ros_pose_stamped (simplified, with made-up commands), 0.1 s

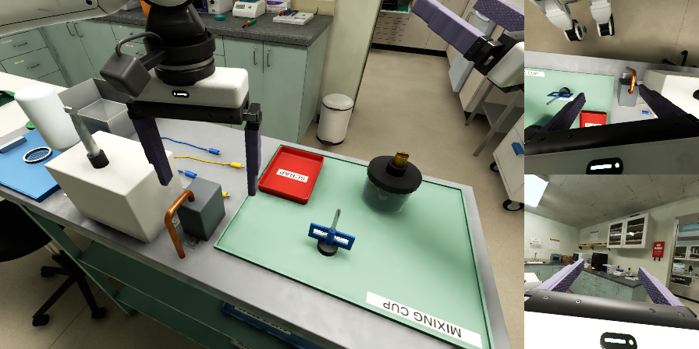R 671 -210 386, 83 49 26, 52 -85 -4, 128. L 417 140 190, 0 0 -100, 0 100 0, 128. Camera 152 13 464, 72 12 -68, 16 -99 0
right_pose: {position: {x: 0.6709, y: -0.2102, z: 0.3860}, orientation: {x: -0.591, y: -0.150, z: -0.760, w: 0.224}}
right_gripper: {position: 0.1280}
left_pose: {position: {x: 0.4172, y: 0.1404, z: 0.1896}, orientation: {x: 0.000, y: -1.000, z: 0.000, w: 0.000}}
left_gripper: {position: 0.1280}

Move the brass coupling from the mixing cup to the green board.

right_pose: {position: {x: 0.7013, y: -0.2016, z: 0.3537}, orientation: {x: -0.670, y: -0.117, z: -0.697, w: 0.226}}
left_pose: {position: {x: 0.4172, y: 0.1404, z: 0.1891}, orientation: {x: 0.001, y: -1.000, z: 0.001, w: 0.001}}
